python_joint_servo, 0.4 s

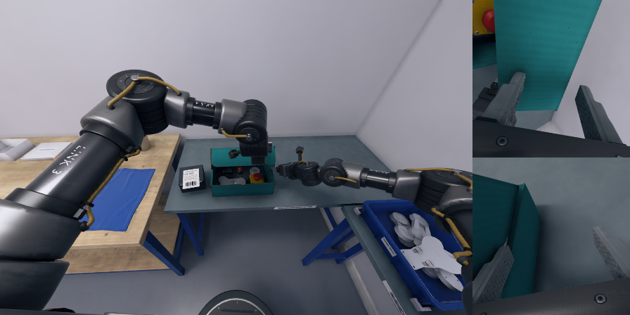R joints 72 41 -100 97 -15 -39 -79, 678 -202 958, 76 24 -60, 29 -96 -1, 90. L joints 102 -3 -104 92 -65 -32 92, 612 -77 1106, 68 -21 -71, 73 6 68, 58. Torso joints 823. Base. Camera 129 3 1524, 73 3 -69, 4 -100 0
right.servo_j([1.261, 0.708, -1.741, 1.688, -0.270, -0.676, -1.381])
right.gripper.move(0.090)
left.servo_j([1.780, -0.056, -1.810, 1.606, -1.141, -0.565, 1.606])
left.gripper.move(0.058)
torso.move(0.823)
base.move(0.000, 0.000, 0.000)

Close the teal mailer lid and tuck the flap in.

right.servo_j([1.257, 0.697, -1.748, 1.672, -0.280, -0.676, -1.387])
left.servo_j([1.762, -0.056, -1.816, 1.574, -1.123, -0.553, 1.581])
torso.move(0.822)
